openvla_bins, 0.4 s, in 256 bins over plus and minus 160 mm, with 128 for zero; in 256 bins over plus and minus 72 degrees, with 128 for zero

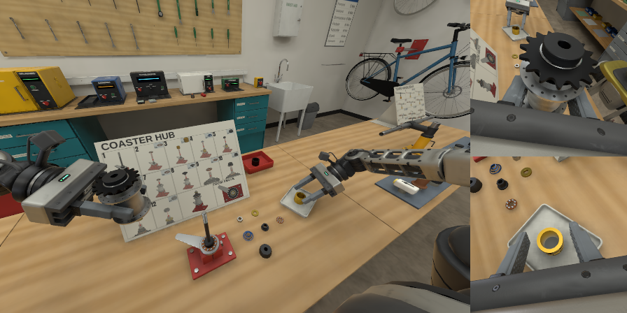R 242 134 571, -76 59 28, -12 -56 82, 57. L -197 85 303, 93 28 25, 6 56 -83, 48. Base. Camera 475, 0 -83 -56

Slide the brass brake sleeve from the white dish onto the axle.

124 140 135 128 128 128 133 128 128 128 128 128 128 88 128 128 128
